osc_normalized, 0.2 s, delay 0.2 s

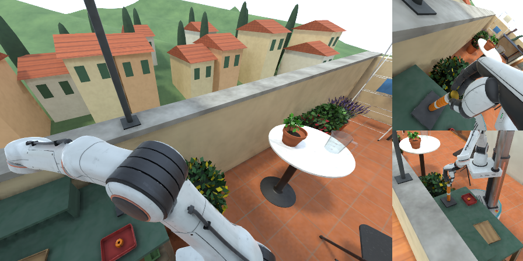R 467 426 1005, 0 0 -100, 51 -86 0, 19, tips 22 48 176, 34 89 178, 9 87 177, -15 61 80, -31 59 72. Base. Camera 26 142 1565, 77 -16 -62, -20 -98 0

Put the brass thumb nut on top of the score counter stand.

[0.005, 0.004, 0.001, -0.010, 0.001, -0.414, 0.94, -0.008, -0.003, 0.002, 0.000, 0.000, 0.000, 0.000, 0.000, 0.000, 0.000, 0.000, 0.000, 0.000, 0.000, 0.000, 0.000, 0.000, 0.000]
